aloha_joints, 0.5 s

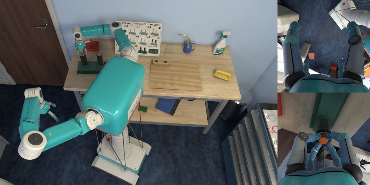R joints 62 62 -58 88 84 -89 -53, 505 -353 195, 0 0 -100, 0 100 0, 20, tips 0 -18 122, 16 0 121, 0 15 121, -17 0 121. L joints 148 91 -127 133 -57 80 -35, 291 307 391, 0 1 -100, 1 -100 -1, 126, tips 0 73 123, 73 0 123, 0 -73 123, -73 0 123. Torso joints 599. Base. Camera -418 675 1552, 21 -53 -83, -91 -40 3
[2.585, 1.581, -2.224, 2.325, -0.996, 1.398, -0.602, 1.00, 0.000, 0.073, 0.123, 0.073, 0.000, 0.123, 0.000, -0.073, 0.123, -0.073, 0.000, 0.123, 1.087, 1.087, -1.017, 1.531, 1.467, -1.560, -0.931, 0.16, 0.000, -0.018, 0.122, 0.016, 0.000, 0.121, 0.000, 0.015, 0.121, -0.017, 0.000, 0.121, 0.599, 0.000, 0.000, 0.000]

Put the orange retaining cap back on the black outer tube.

[2.586, 1.582, -2.224, 2.326, -0.996, 1.398, -0.601, 1.00, 0.000, 0.073, 0.123, 0.073, 0.000, 0.123, 0.000, -0.073, 0.123, -0.073, 0.000, 0.123, 1.146, 1.154, -0.965, 1.617, 1.539, -1.659, -0.885, 0.60, 0.000, -0.045, 0.123, 0.045, 0.000, 0.123, 0.000, 0.045, 0.123, -0.046, 0.000, 0.123, 0.599, 0.000, 0.000, 0.000]
